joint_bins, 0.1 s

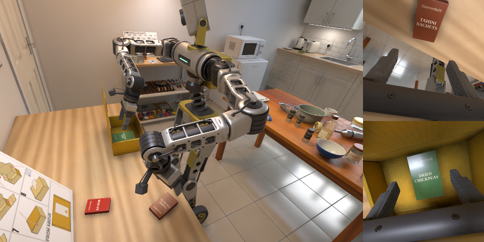R joints 92 10 -109 103 67 -75 103, 423 11 951, 34 -3 -94, -7 -100 0, 84. L joints 78 71 -89 83 98 -96 31, 377 436 962, -32 -12 -94, 34 -94 0, 80. Torso joints 482. Base. Camera 578 805 1466, -44 -73 -53, -88 47 10

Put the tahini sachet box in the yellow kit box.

128 128 128 128 128 128 128 195 123 124 127 122 127 133 125 179 128 128 128 128
